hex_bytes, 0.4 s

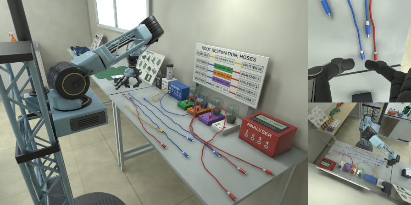R -186 582 1508, -8 99 7, -96 -5 -28, 22, tips 0 -24 158, 30 125 157, 0 22 160, -30 125 157. Base. Camera 659, 0 43 90, 100 0 0

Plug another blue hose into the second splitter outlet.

7838B99A17E5819716DA8800800800800800800800800800800800800800800800
